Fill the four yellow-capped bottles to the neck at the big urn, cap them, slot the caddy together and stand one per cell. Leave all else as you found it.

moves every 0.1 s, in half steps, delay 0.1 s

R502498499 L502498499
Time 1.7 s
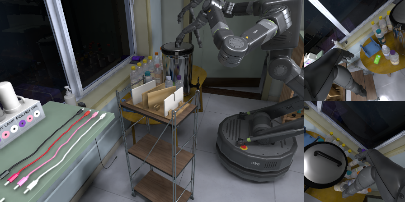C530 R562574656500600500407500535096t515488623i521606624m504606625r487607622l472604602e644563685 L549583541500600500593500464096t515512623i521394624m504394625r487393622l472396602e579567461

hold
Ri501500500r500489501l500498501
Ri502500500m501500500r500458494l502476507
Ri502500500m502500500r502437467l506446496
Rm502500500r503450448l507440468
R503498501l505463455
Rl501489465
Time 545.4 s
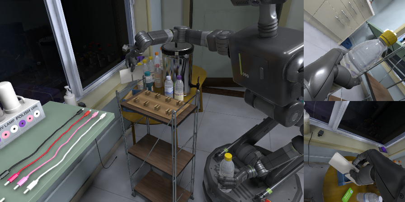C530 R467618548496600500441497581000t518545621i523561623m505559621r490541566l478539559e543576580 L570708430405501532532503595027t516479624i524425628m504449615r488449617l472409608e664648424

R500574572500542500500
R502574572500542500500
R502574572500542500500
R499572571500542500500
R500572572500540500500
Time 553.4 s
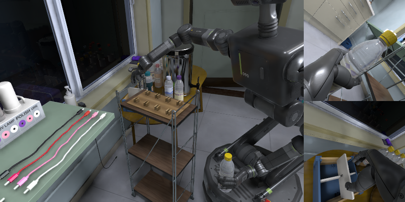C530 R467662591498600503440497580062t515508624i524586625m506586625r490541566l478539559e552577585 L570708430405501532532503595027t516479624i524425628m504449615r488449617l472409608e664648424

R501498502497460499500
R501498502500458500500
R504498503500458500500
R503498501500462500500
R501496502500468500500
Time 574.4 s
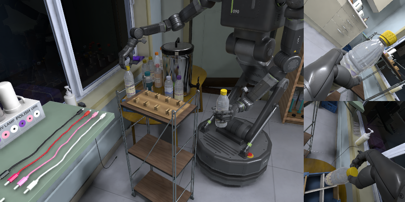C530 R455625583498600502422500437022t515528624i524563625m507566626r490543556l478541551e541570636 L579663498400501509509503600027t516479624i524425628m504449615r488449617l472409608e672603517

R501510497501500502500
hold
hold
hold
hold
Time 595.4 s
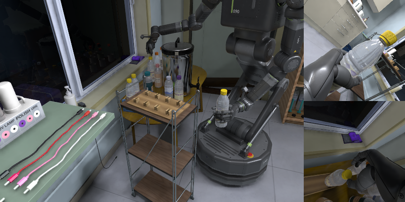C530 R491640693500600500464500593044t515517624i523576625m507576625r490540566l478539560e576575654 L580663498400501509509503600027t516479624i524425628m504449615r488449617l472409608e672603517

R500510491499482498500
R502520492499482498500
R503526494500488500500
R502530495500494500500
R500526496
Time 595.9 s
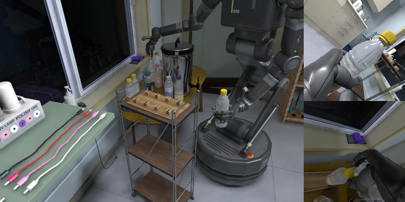C530 R491644692501600500455501589044t515517624i523576625m507576625r490540566l478539560e577575654 L580663498400501509509503600027t516479624i524425628m504449615r488449617l472409608e672603517

R499514498
hold
hold
R501498497
hold
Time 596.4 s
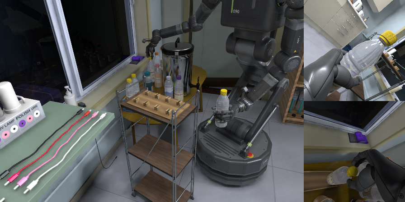C530 R491648692501600500454501589044t515517624i523576625m507576625r490540566l478539560e577576653 L579663498400501509509503600027t516479624i524425628m504449615r488449617l472409608e672603517

hold
Rt500502501i500498501m499497500
Rt500508501i500492501m499491500
Rt500511500i500488500m500488500
Rt500512500i500486500m500488500
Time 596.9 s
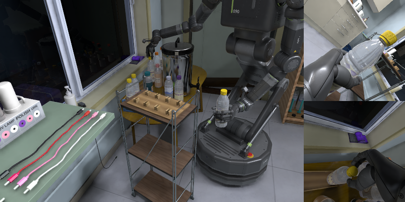C530 R491648692501600500454501589041t515518624i523575626m506575625r490540566l478539560e577577653 L580663498400501509509503600027t516479624i524425628m504449615r488449617l472409608e672603517

Rt500511500i500493500m500501500
Rt501506498i500497498m500497498
Rt502519493i498491496m500491495r500500497l501500498
Rt504529488i497483494m499483493
R499494498t504532487i497483494m499483493r500500497l501500497
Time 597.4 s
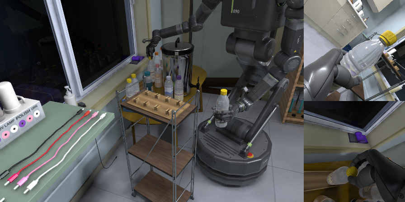C530 R491648692501600500454501589025t515527625i524566626m506567625r490540566l478539560e577577653 L580663498400501509509503600027t516479624i524425628m504449615r488449617l472409608e672603517

R499482498i497481494m499483493r500500497
R498468496t503532487r500500497l501500497e505486513
R496450493501496502500r500500497e510480519
R493438488501492502500r500500497l500500498e512476523
R490422476500488500500r500501497l500500498
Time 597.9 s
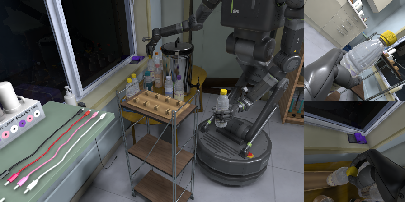C530 R491645692501600500454501589022t515528624i523565626m505565625r490540561l479539555e578575655 L579663498400501509509503600027t516479624i524425628m504449615r488449617l472409608e672603517

R484414465500482500500
R479406452500476500500r500501498l500501498
R477406444500472500500
R473402440500468500500
R472402438500466500500t502532487r500501499l500501499
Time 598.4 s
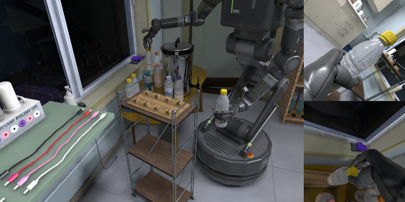C530 R487625683500600500440500580022t515528624i523565626m505565625r490541557l479540552e581568660 L579663498400501509509503600027t516479624i524425628m504449615r488449617l472409608e672603517

R474404434500464500500e488462520
R474406430500464500500e484462517
R479414423500466500500i498482493r499501499l500501500e482468514
R485422415500468500500
R493436406500470500500
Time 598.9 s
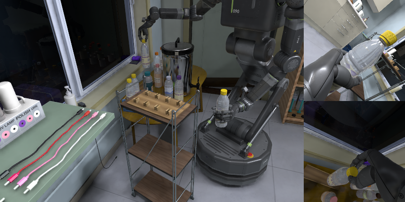C530 R481605669500600500421500561022t515528624i523565626m505565625r490542556l478541551e579560664 L580663498400501509509503600027t516479624i524425628m504449615r488449617l472409608e672603517

R497444400500470500500
R500452394499470498500
R502456388499470498500e473482501
R505464386500472500500e470480500
R506468388500472500500e469478501
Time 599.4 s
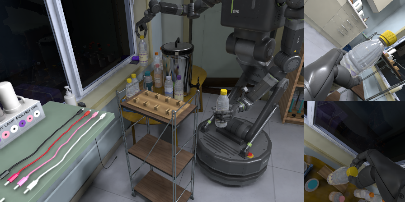C530 R480591643500600500407500537022t514528624i524564625m505565625r490542556l478542551e574557665 L580663498400501509509503600027t516479624i524425628m504449615r488449617l472409608e672603517

R506480388500470500500e465480498
R505490389500470500500e459478495
R505504389498470501500e458476493
R504516392497470499500
R505534402499470498500
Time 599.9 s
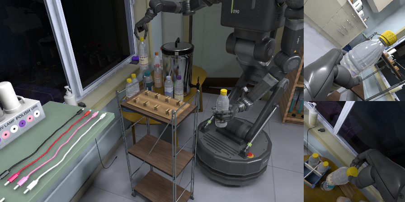C530 R480588619500600501401500516022t514528624i524564625m505565625r490542556l478542551e564551664 L579663498400501509509503600027t516479624i524425628m504449615r488449617l472409608e672604518

R502550418500470500500
R499568439500472500500
R495582457498474501500
R494590476498478501500e479488491
R493588488498480501500e481492490
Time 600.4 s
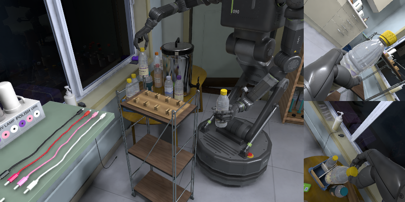C530 R481602598500600501401501489022t514528624i524564625m505565625r490542556l478542551e555545662 L579663498400501509509503600027t516479624i524425628m504449615r488449617l472409608e672604518

R494578492501482502500e483500489
R494564494499486503500e487510489
R497536495498492501500e497512495
Re498506496
hold
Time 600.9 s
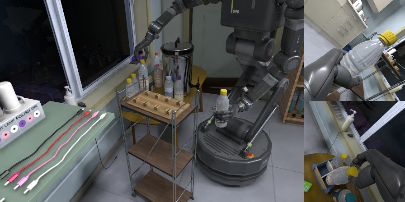C530 R480621597500600500403500476022t514528624i524564625m505565625r490542556l478542551e551545660 L579663498400501509509503600027t516479624i524425628m504449615r488449617l472409608e672603518

hold
hold
hold
hold
hold
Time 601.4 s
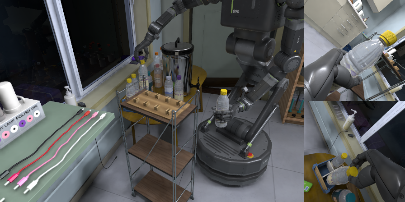C530 R480621597500600500403500476022t514528624i524564625m505565625r490542556l478542551e551545660 L579663498400501509509503600027t516479624i524425628m504449615r488449617l472409608e672603517

hold
R498502496503500501500
R498510496504500500500
R497518495504500500500
R499520494504500500500
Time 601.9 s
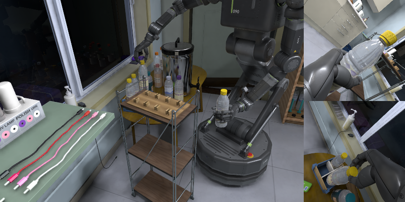C530 R479622597500600501403500476022t514528624i524564625m505565625r490542556l478542551e551547659 L580663498400501509509503600027t516479624i524425628m504449615r488449617l472409608e672603517

R500518496
R500516496
R500512496
R501510497
R499504498
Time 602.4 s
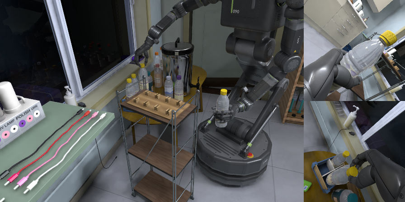C530 R479627596500600503403501476022t514528624i524564625m505565625r490542556l478542551e551552657 L579663498400501509509503600027t516479624i524425628m504449615r488449617l472409608e672603518

hold
hold
hold
Rt505532487i497481493m500484494r500501500
R501496497
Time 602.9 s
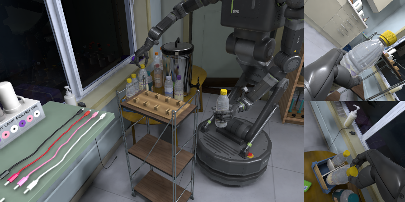C530 R479629596500600503403501476022t514528624i524564625m505565625r490542556l478542551e551553657 L579663498400501509509503600027t516479624i524425628m504449615r488449617l472409608e672603518

R501510497
R501528497
R502548499
R502556499
R501558497501500497500
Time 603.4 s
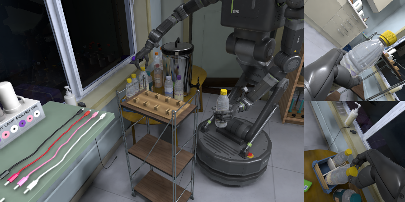C530 R479634596500600503403501476022t515528624i524564625m506565626r490543556l478542551e553558655 L579663498400501509509503600027t516479624i524425628m504449615r488449617l472409608e672603517

R501550497
R501536497
R501526497
R499518498
R501514497
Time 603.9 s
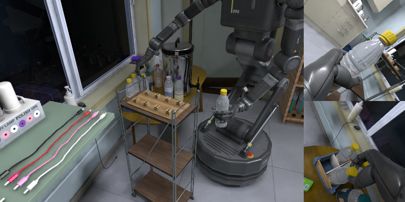C530 R479646596501600503403502476022t515528624i524564625m506565626r490543556l478542551e555566651 L579663498400501509509503600027t516479624i524425628m504449615r488449617l472409608e672603518

R501506497
R502502499500500500500
Rt502532487
R500502500
hold
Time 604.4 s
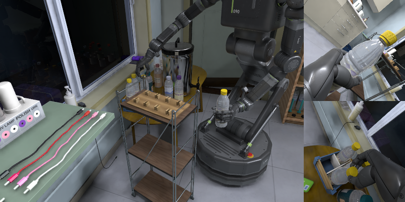C530 R479648596501600503403502475022t515528624i524564625m506565626r490543556l478542551e555568650 L580663498400501509509503600027t516479624i524425628m504449615r488449617l472409608e672603517

hold
R499496498
hold
hold
R501496497
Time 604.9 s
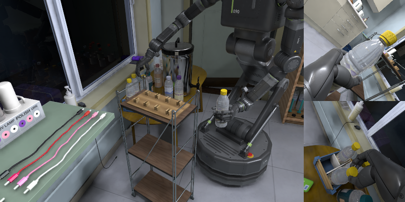C530 R479648596501600503403502476022t514528624i524564625m506565626r490543556l478542551e555568650 L579663498400501509509503600027t516479624i524425628m504449615r488449617l472409608e672603518

R501494497
hold
hold
hold
hold
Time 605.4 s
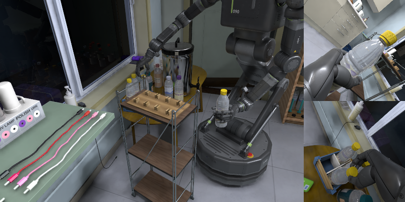C530 R479648596501600503403502476022t514528624i524564625m506565626r490543556l478542551e555568651 L579663498400501509509503600027t516479624i524425628m504449615r488449617l472409608e672603518

hold
hold
hold
R501498497t503527491i497485495m500487495
R502502499t501510497i499494498m500495498
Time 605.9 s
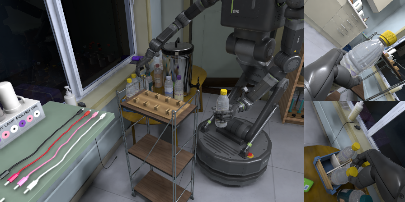C530 R479648596501600503403502476022t514528624i524564625m506565626r490543556l478542551e555568650 L579663498400501509509503600027t516479624i524425628m504449615r488449617l472409608e672603518

R500504500t500499500i500501500m500501500
R500506500t500499500
Rt500499500i500502500m500502500
Rt500499500i500502500m500503500
Rt500497500i500505500m500505500r500500501l500500501
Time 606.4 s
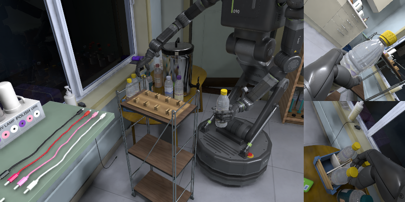C530 R479648596501600503403502476027t514524625i524566625m506567626r490543556l478542551e555568650 L580663498400501509509503600027t516479624i524425628m504449615r488449617l472409608e672603517

Rt500491500i500510500m500509500r500498503l501498503
Ri500508500r500497504l501497504
Rt501495500r500498507l500499504
Rt501500500l500500503
Rm501500500r500500504l500500503
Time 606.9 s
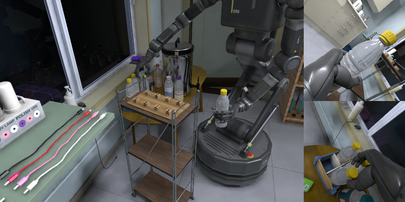C530 R479649596501600503403502476045t515516625i524576626m506576626r490540561l478539555e555568650 L579663498400501509509503600027t516479624i524425628m504449615r488449617l472409608e672603518

Rr500500502
R501494497t500501500r500500502l501500502
R501490497 L497498499
R501478497l501500501 L486492507499508498500
R503470496500498500500 L471482518499516498500
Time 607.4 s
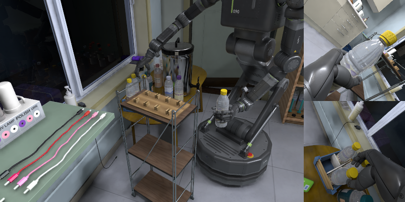C530 R480648596501600503403502476044t515517625i524576626m507576626r490540566l479540559e555568650 L579663498400501509509503600027t516479624i524425628m504449615r488449617l472409608e672603518

R509458486500492500500 L456474528502526499500
R517448477500486500500 L446468535502532499500
R530440463500478500500 L436464541499538498500
R539440454500472500500 L430462544499540498500
R549440442499466498500 L426460548499542498500
